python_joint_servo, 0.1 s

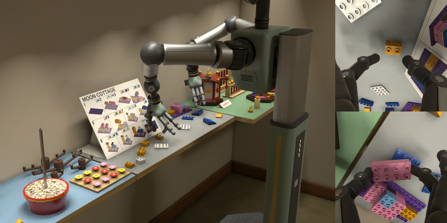R joints 100 29 -119 96 -74 11 23, 503 -201 856, -14 -11 -98, -67 74 1, 56, tips 0 -37 145, 23 79 145, 0 37 146, -23 78 145. L joints 101 56 -124 114 -58 4 -32, 440 263 832, -5 -18 -98, 100 5 -6, 37, tips 0 28 145, 23 -98 133, 0 -27 146, -23 -103 129. Torso joints 724. Base. Camera -749 1889 1603, 54 -78 -32, -82 -57 0
right.servo_j([1.747, 0.498, -2.084, 1.675, -1.284, 0.190, 0.403])
right.gripper.move(0.056)
right.move_thumb(0.000, -0.037, 0.145)
right.move_index(0.023, 0.079, 0.145)
right.move_middle(0.000, 0.037, 0.146)
right.move_ring(-0.023, 0.078, 0.145)
left.servo_j([1.764, 0.977, -2.172, 1.991, -1.008, 0.066, -0.550])
left.gripper.move(0.037)
left.move_thumb(0.000, 0.028, 0.145)
left.move_index(0.023, -0.098, 0.133)
left.move_middle(0.000, -0.027, 0.146)
left.move_ring(-0.023, -0.103, 0.129)
torso.move(0.724)
base.move(0.000, 0.000, 0.000)

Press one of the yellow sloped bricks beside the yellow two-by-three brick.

right.servo_j([1.774, 0.401, -2.140, 1.547, -1.257, 0.224, 0.123])
right.gripper.move(0.042)
right.move_thumb(0.000, -0.001, 0.132)
right.move_index(0.023, 0.078, 0.145)
right.move_middle(0.000, -0.016, 0.122)
left.servo_j([1.762, 0.978, -2.172, 1.991, -1.006, 0.065, -0.551])
left.gripper.move(0.038)
left.move_index(0.023, -0.104, 0.128)
left.move_middle(0.000, -0.027, 0.147)
left.move_ring(-0.023, -0.104, 0.129)
torso.move(0.725)
